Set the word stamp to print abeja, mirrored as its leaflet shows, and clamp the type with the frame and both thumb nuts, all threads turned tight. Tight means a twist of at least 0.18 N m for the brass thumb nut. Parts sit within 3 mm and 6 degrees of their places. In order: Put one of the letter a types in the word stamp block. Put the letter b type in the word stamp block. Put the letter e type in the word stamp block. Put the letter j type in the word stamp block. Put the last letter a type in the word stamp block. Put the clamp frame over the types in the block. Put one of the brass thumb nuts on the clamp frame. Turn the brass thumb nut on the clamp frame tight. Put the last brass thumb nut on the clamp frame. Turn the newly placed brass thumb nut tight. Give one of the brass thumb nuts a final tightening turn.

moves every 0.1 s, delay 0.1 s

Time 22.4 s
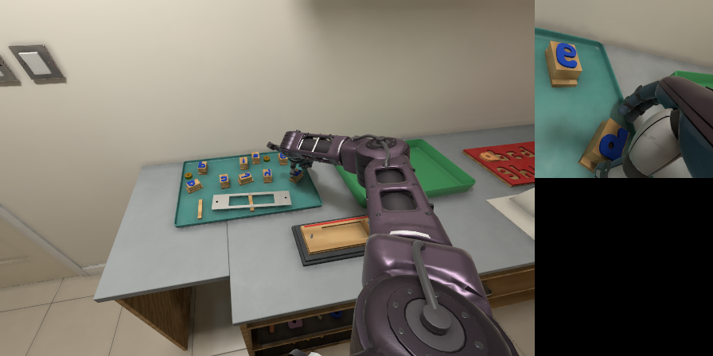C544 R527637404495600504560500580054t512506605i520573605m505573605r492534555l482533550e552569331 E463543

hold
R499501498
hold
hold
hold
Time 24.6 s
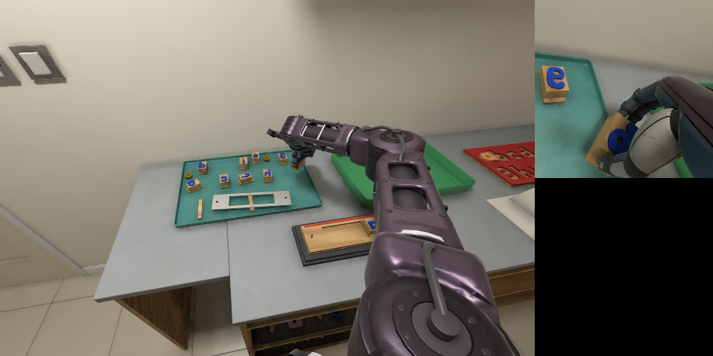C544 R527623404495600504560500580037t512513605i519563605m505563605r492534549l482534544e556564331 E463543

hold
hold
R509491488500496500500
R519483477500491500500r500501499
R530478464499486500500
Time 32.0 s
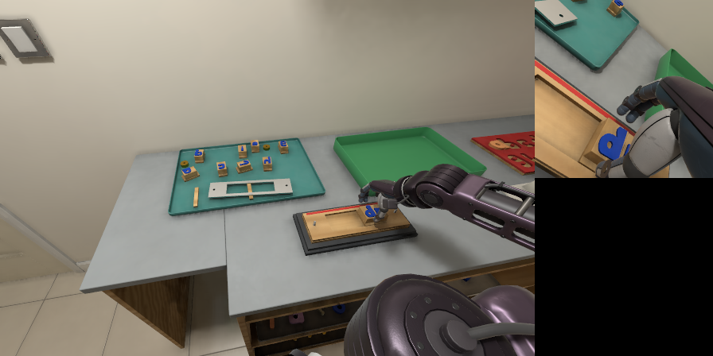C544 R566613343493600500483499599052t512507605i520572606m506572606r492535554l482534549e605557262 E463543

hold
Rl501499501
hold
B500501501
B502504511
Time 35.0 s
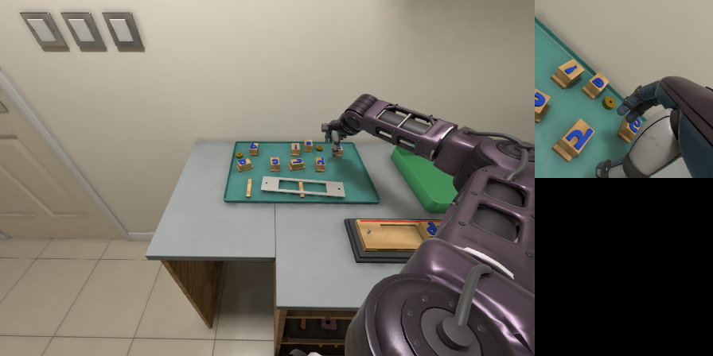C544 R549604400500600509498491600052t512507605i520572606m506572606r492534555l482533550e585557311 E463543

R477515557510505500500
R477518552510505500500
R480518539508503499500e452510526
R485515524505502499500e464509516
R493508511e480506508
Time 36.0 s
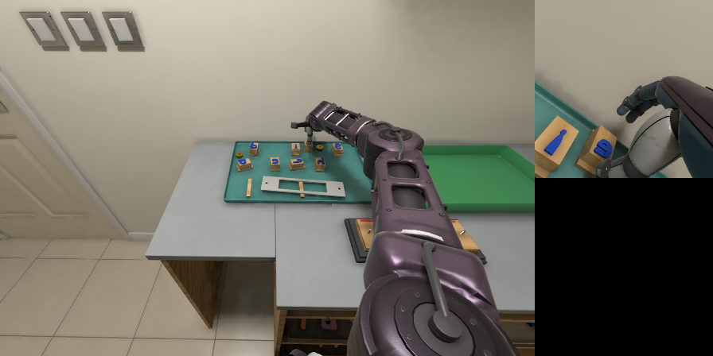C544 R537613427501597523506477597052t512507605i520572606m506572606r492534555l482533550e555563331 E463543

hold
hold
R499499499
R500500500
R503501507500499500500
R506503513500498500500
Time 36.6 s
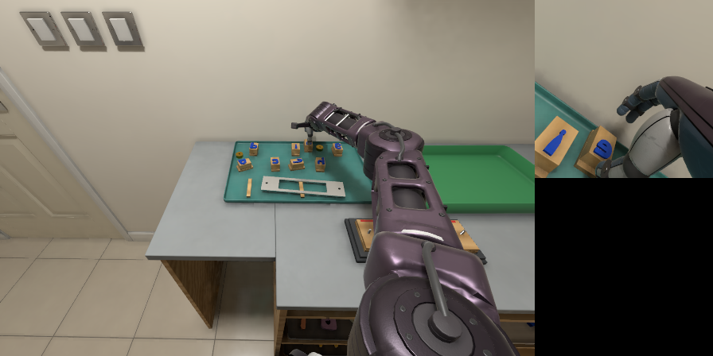C544 R537613428501597524506476597052t512507605i520572606m506572606r492534555l482533550e555563331 E463543

R505509510
R502516503
R500520499
R500521498
R499516498
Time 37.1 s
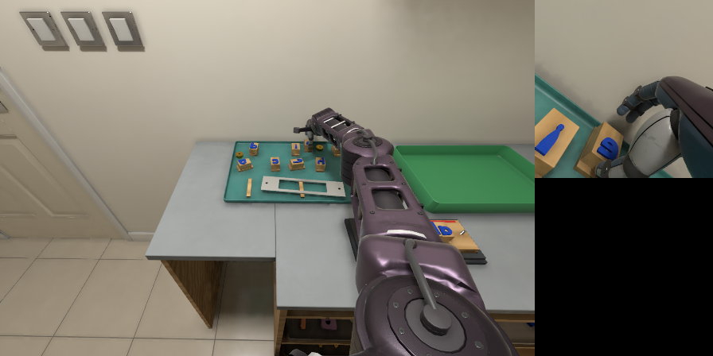C544 R539620432501597523504477597052t512507605i520572606m506572606r492534555l482533550e546569333 E463543

R499510498
hold
hold
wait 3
Rt500511500i500489500m500488500
hold
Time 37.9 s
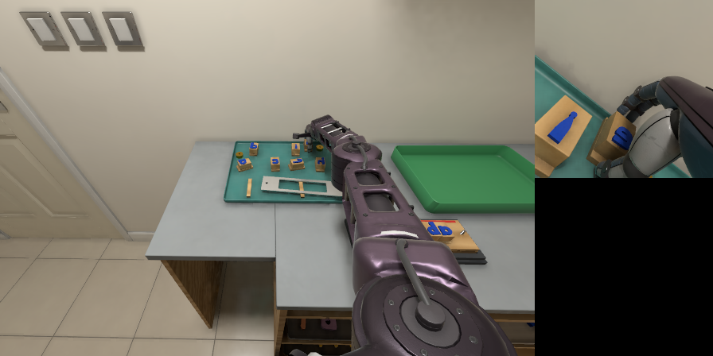C544 R539625432501597523504477597052t512507605i520572606m506572606r492534555l482533550e542572333 E463543

Rt500507500i500493500m500496500
Rt501503499i499501499m500500498
R500500498t501510498i499499499m499498498r500500498l500500498
R500500498t502514498i499496499m499494498
R500496498t501513498r500500497l501500498
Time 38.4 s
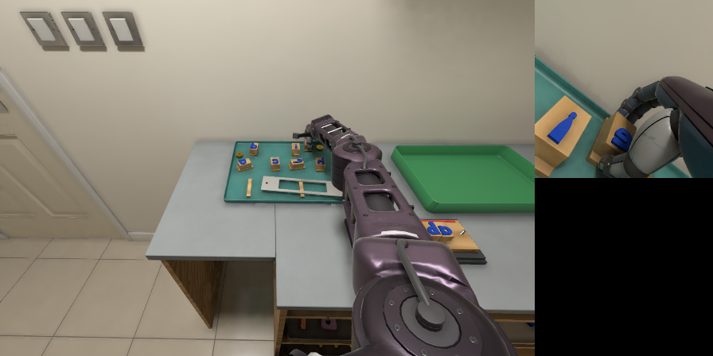C544 R539625432501597523504477597040t512513604i520566605m505566605r492534555l482533549e542572333 E463543

R499490498t501516497i499490499m500490498l501500498
R499481499m500490498r500500498
R500471498t501516497m500490498r500500498l500500498
R500464497r500500498l500500498
R500462497
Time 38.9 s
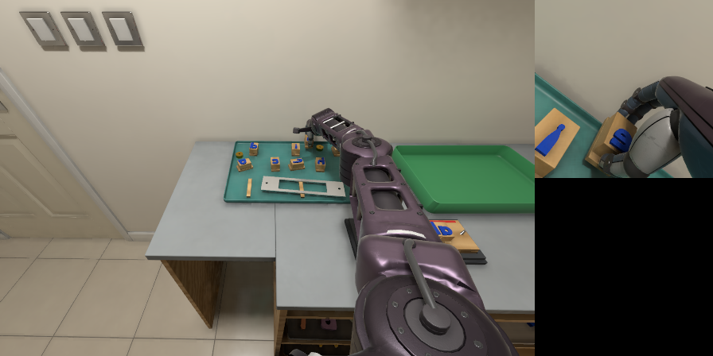C544 R539618432501597524504476597037t513514604i520564605m505564605r492533552l483533546e546568333 E463543

R500471498t500517497i500492499r500500498l500501498
R499484499
hold
R499499498r500501499l500501499
hold
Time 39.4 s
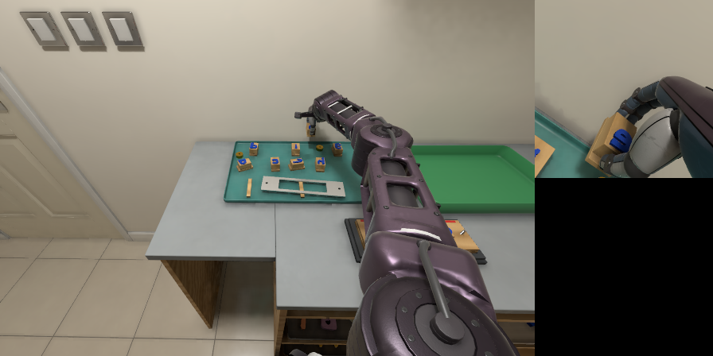C544 R539607432501597523504477597037t512514604i520564605m505564605r492533549l482534544e550562333 E463543

hold
hold
Rm500492498r499501499
R500498498
R500498497
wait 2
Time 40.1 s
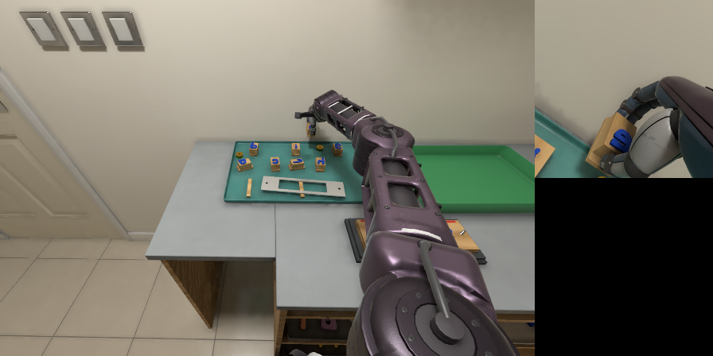C544 R539607431501597523504476597037t512514604i520564605m506564605r491535548l482535543e551562332 E463543

hold
R503498491500499500500
R507497482e530492489
R512497472500499499500
R515497464499499499500
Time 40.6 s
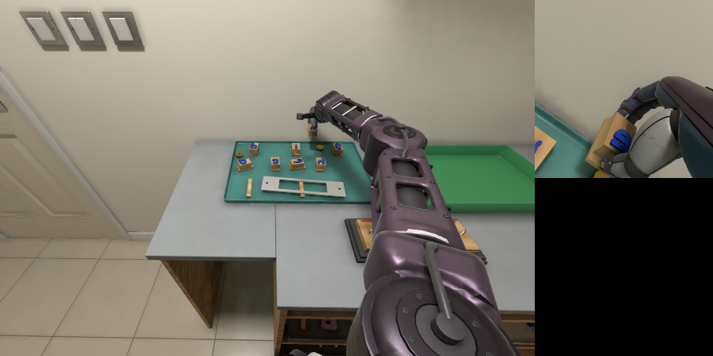C544 R541606428501597524503476597037t512514604i520564605m506564605r491535548l482535543e557561330 E463543

R518496456498498499500
R521494450498497499500
R524494445498497498500
R526494442498497498500
R526495441497496498500
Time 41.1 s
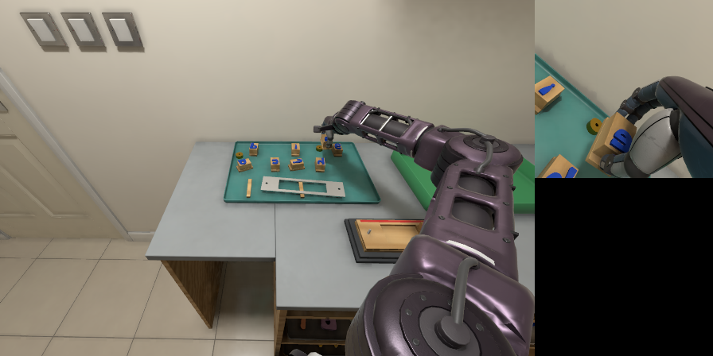C544 R550605406503598522500478598037t512514604i520564605m506564605r491535547l482535543e581558315 E463543

R525495442496495498500
R526496441496495499500e532497448
R526497442496494500500e528499444
R526499442496494501500
R525501442496493502500
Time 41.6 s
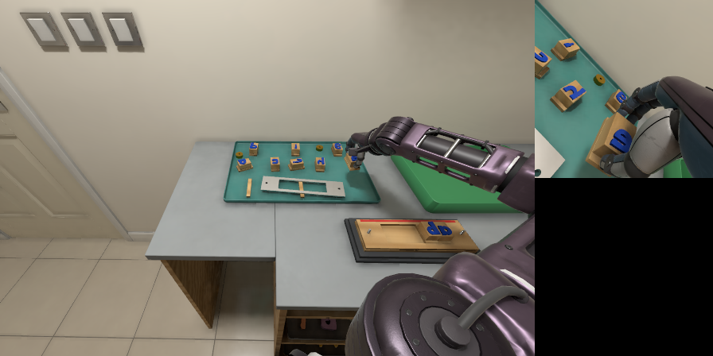C544 R564603377504598518492482598037t512514604i520564605m506564605r491535547l482535543e599556289 E463543

R524504442495493503500e513490440
R523508444495492504500e508490442
R516512457496493503500
R508514473497496502500
R503511488498498501500
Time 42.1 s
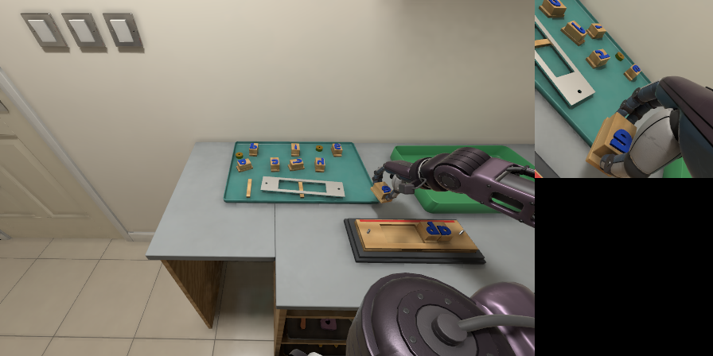C544 R575606350497599512480488597037t512514604i520564605m506564605r491535547l482535543e605552261 E463543

hold
hold
hold
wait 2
R498500501
hold
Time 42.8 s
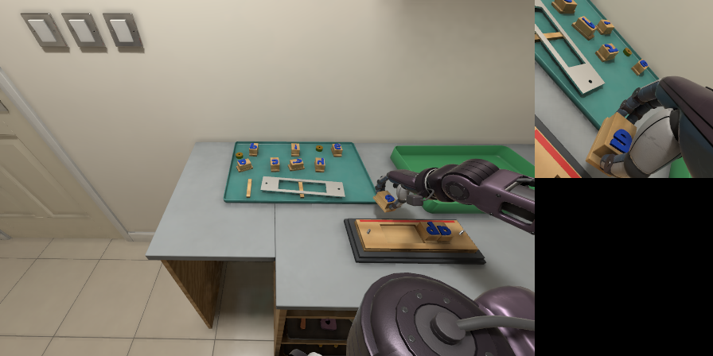C544 R576609347496599510479489597037t512514604i520564605m506564605r491535547l482535543e605552259 E463543

R498500501t502517497m499492499r500501499
hold
hold
R499500500 B500500499
B502503491
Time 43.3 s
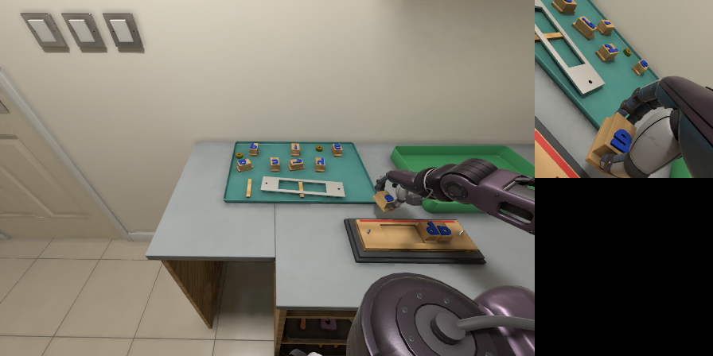C544 R576609347496599510479489597038t512514604i520564605m505564606r491536547l482535543e605552259 E463543

B506508474
B511513457
B513516447
B514517444
B512514450
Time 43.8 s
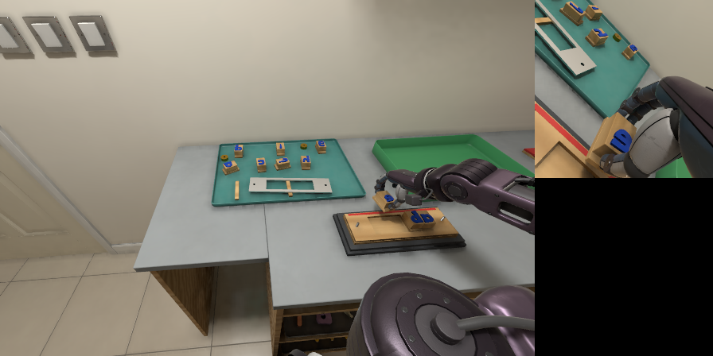C544 R576609347496599510479489597038t512514604i520564605m505564606r491536547l482535543e605552259 E463543

B509510463
B504505482
hold
hold
hold
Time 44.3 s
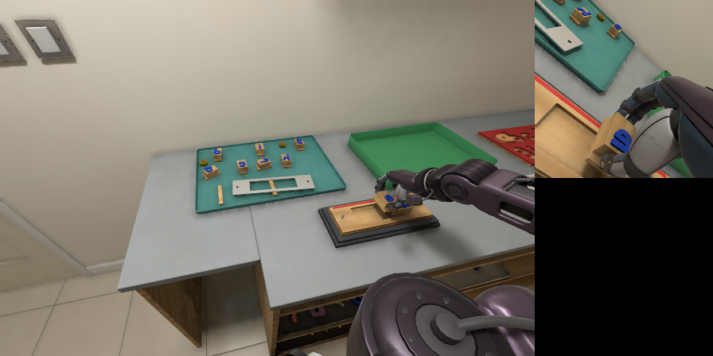C544 R576609347496599510479489597038t512514604i520564605m505564606r491536547l482535543e606552259 E463543

hold
R497505500500500499500
R497511501500499499500
R498514501
R500514500
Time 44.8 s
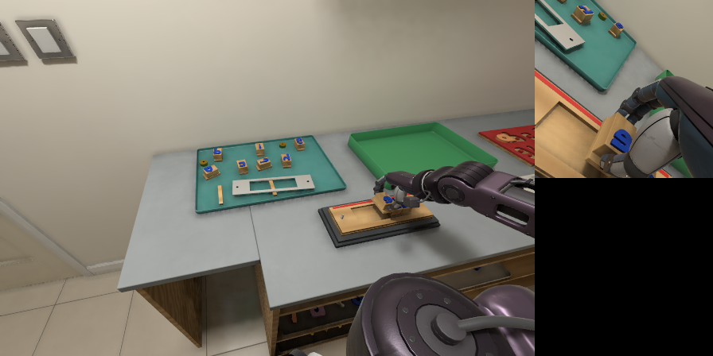C544 R576611347496599510478489597038t512514604i520564605m505564606r491536547l482535543e605553260 E463543

R501513500
R501510501
R500506502
R499502503501500499500
R499502501503500500500
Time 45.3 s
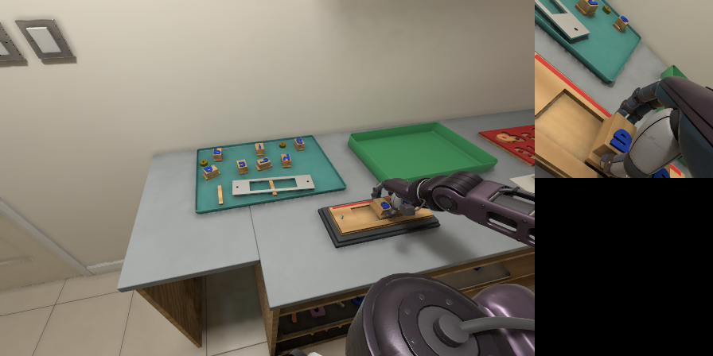C544 R577617348496599510478489597037t512514604i520564605m505564606r491536547l482535543e605554261 E463543

R499503500505500501500
R500504498506500501500
R500503497506500501500
R500502498504500501500
R500502499502500501500
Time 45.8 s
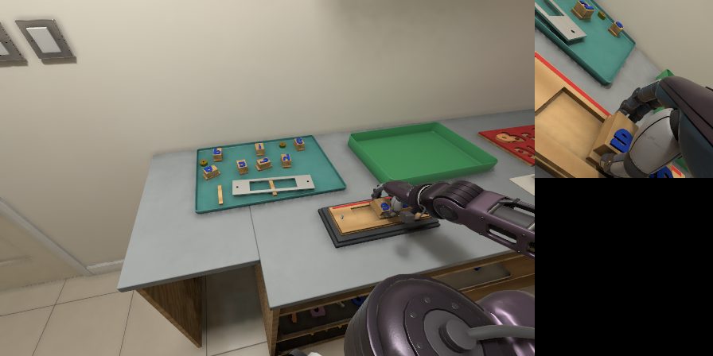C544 R577618348495598518478481596037t512514604i520564605m505564606r491536547l482535543e605558258 E463543

R500502500
R500502500t500516497m501492498
hold
hold
R499499501
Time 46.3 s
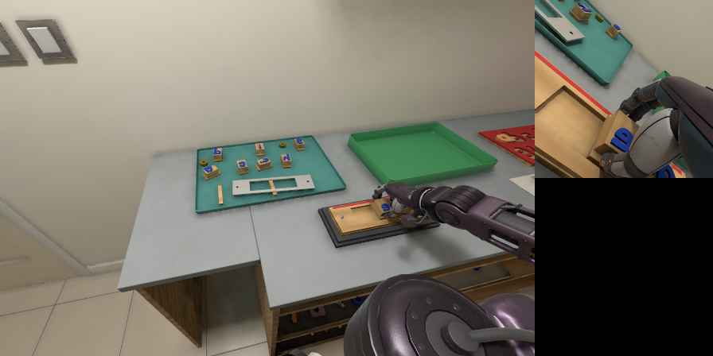C544 R577619347494598520478479595036t512515604i520564605m506564606r491536547l482535543e605559257 E463543

R499495500499500499500
R497490500494500497500
R494487500489500496500
R493490500491500497500
hold
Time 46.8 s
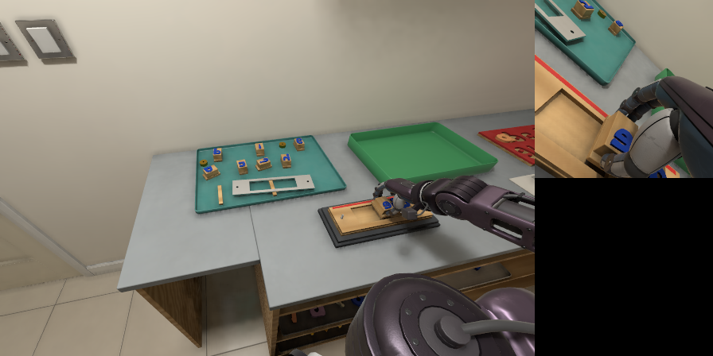C544 R577616347497599513478487597037t511514604i520564605m506564606r491536547l482535543e605554260 E463543

hold
hold
R499502501499500501500
R500504502497500501500
R501506502
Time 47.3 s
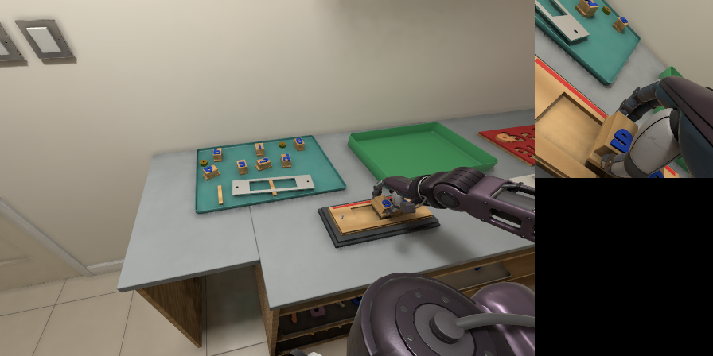C544 R576615347498600509478491597037t511514604i520564605m506564606r491536547l482535543e605552261 E463543

R501507502
R500506502t502516497
R499503502501500500500e500506502
R499502501503500501500
R499502499505500501500
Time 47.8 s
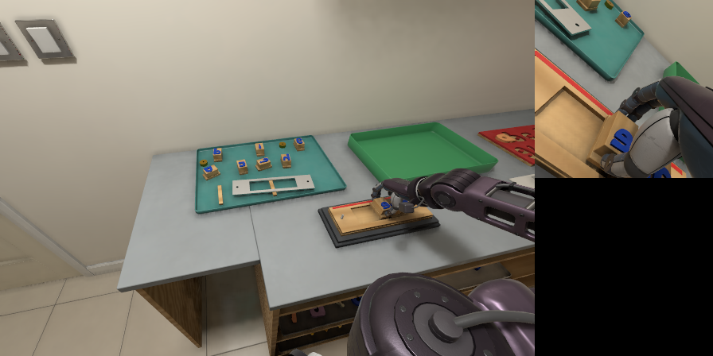C544 R577618348497600507478492597037t512514604i520564605m506564606r491536547l482535543e605553263 E463543

R500503498506500501500
R500504498506500501500
R500503498504500501500
R500503499
hold
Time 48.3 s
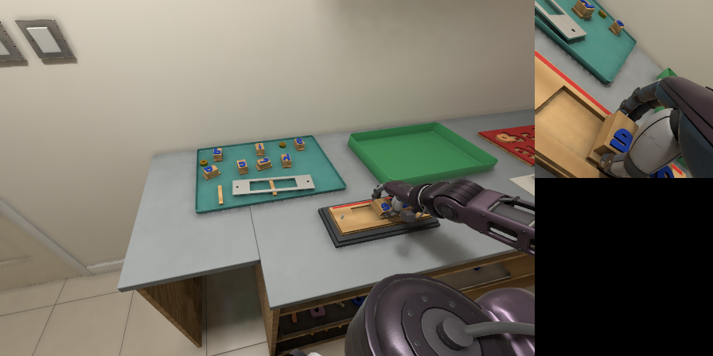C544 R577619348495598517478482596037t512514604i521564605m506564606r491536547l482535543e606556259 E463543

R501503500
hold
hold
hold
R500500500
R500496500
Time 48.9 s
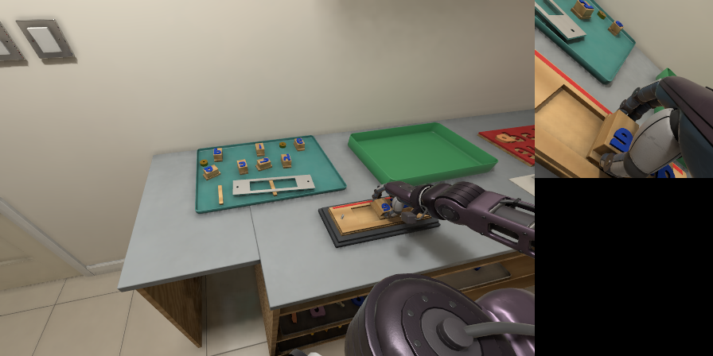C544 R578619348494598517478482596037t512515604i521564605m506564606r491536547l482535543e606556259 E463543

R498491500494500498500
R495487501488500497500
R494490501490500498500
hold
hold
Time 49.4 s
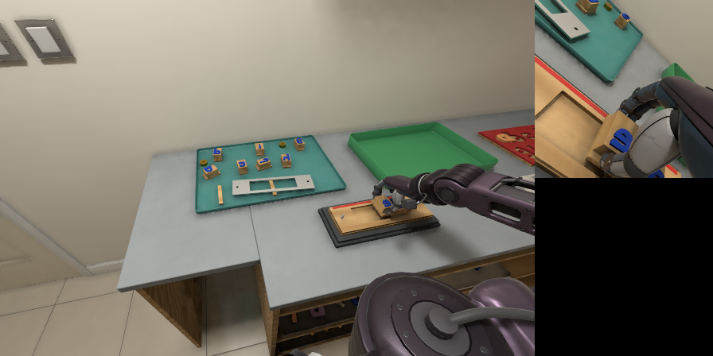C544 R577615347497600505478494597037t512514604i520564605m506564606r491536547l482535543e605550263 E463543

hold
R498501500499499499500
R498503500497500499500
R499506501498500499500
R500507501
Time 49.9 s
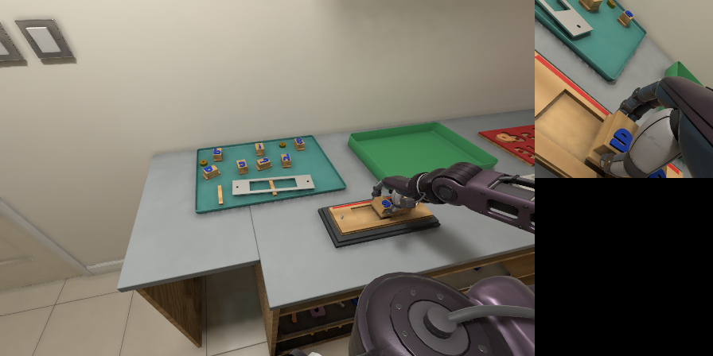C544 R577616347498600504477496597037t512514604i520564605m506564606r491536547l482535543e605549264 E463543

R500505502
R499502502
R499502501503500500500
R499503499505500501500
R500503498506500501500
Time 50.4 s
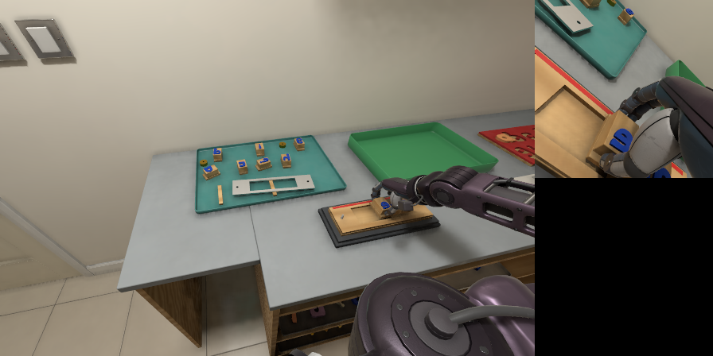C544 R577618348498600506477494597037t512514604i520564605m506564606r491536547l482535543e605550265 E463543

R500504498506500501500
R500504498504500501500
hold
R501503499500500500500
R501503500
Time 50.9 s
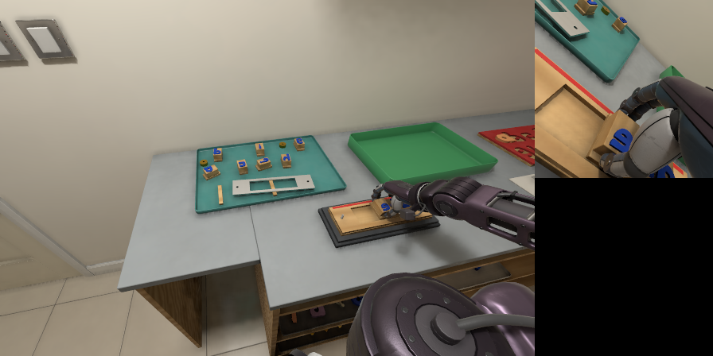C544 R577619348496599513477486596037t512514604i520564605m506564606r491536547l482535543e605553261 E463543

hold
hold
R500500500
R500496500
R498491500493500498500
R494487501488500497500
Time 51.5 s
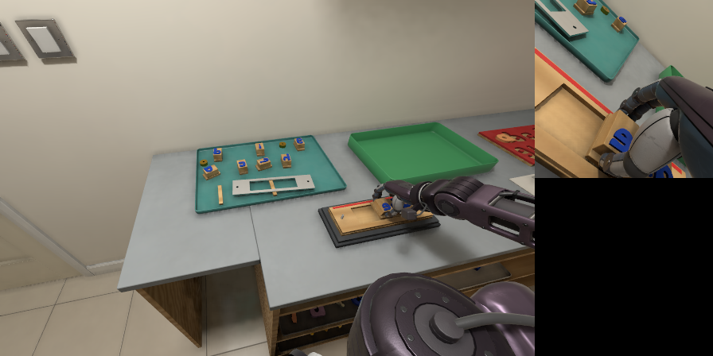C544 R578618348496599512478487597037t513514604i520564605m506564606r491536547l482535543e605553261 E463543

R493490501490500498500
Rm498491498
hold
hold
hold
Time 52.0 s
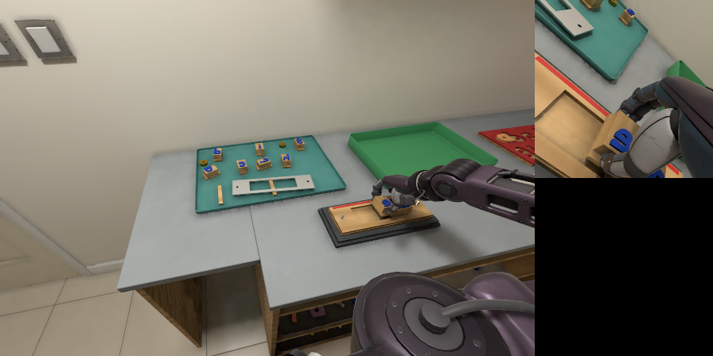C544 R576615347498600501477498597037t512514604i520564605m505564606r491536547l482535543e604547266 E463543

R499501500499500499500
R500503500
R500506501499500499500
R500508501
R499506502
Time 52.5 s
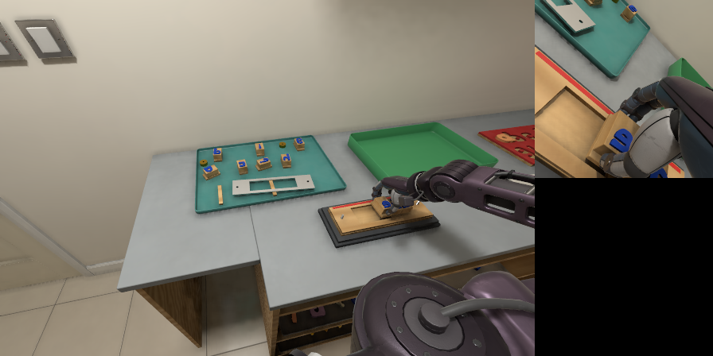C544 R577617348499600500477500597037t512514604i520564605m505564606r491536547l482535543e604547267 E463543

R499502502
R499501501503500500500e501505497
R500503500505500501500e502508492
R500503498506500501500
R500504497506500501500
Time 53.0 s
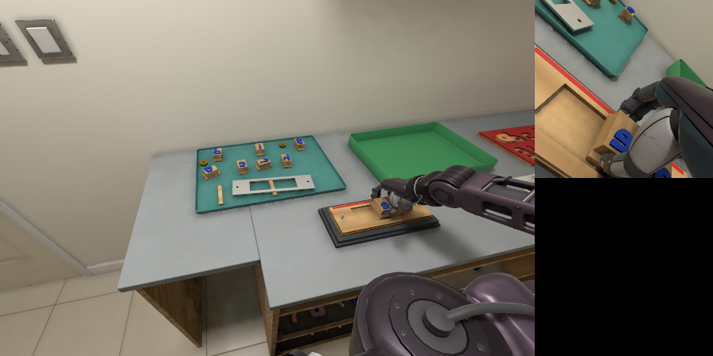C544 R577618348498600505477495597037t512514604i520564605m505564606r491536547l482535543e605549266 E463543

R500504498504500501500
R500503498
R501503499500500500500
R501503500t500516497m500491498
hold
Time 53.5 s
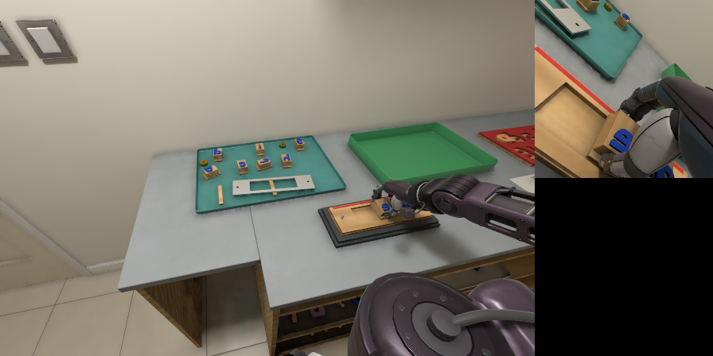C544 R578619348497599511477489597037t513514604i520564605m505564606r491536547l482535543e605551263 E463543

R500503500
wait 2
R500499500
R500495500497500499500
R498493502489501497500t499516497
R495492503481501495500
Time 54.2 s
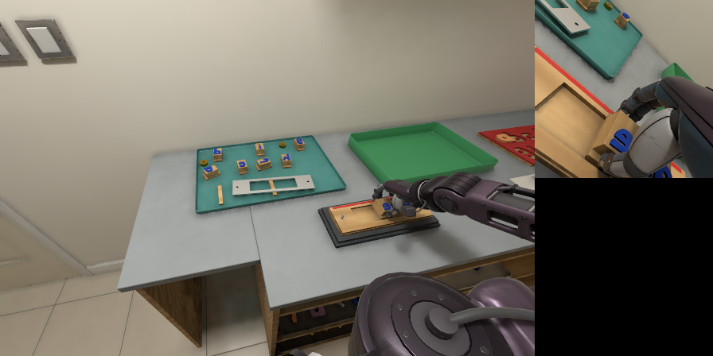C544 R578618347498600508477492597037t513514604i520564605m505564606r491536547l482535543e605550263 E463543

R494494502484500496500
hold
R498499499
hold
hold
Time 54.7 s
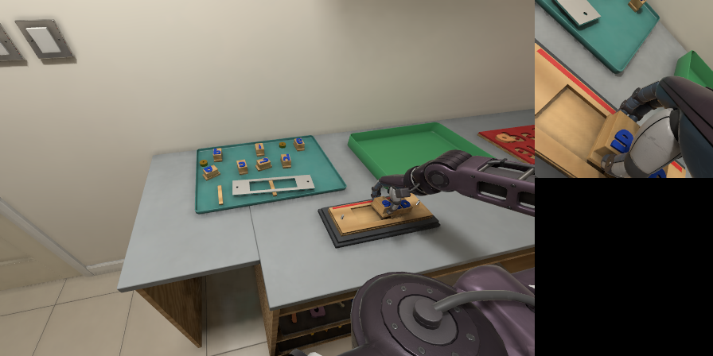C544 R577616348502600491478509597037t511514604i520564605m505564606r491536547l482535543e603545271 E463543

R498501500501502500500
R498503499502504501500
R499504499502503501500
R500505500
R500504502
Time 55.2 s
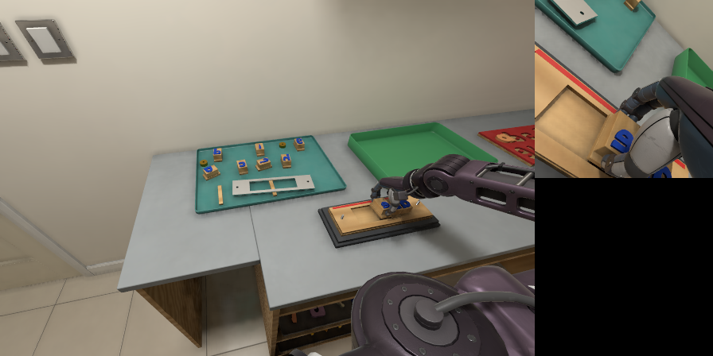C544 R577618347500600493481507598037t511514604i520564605m505564606r491536547l482535543e604546271 E463543

R499502503501500500500
R499501502503500500500
R499502500506500501500
R500503499507500501500
R500503499506500501500
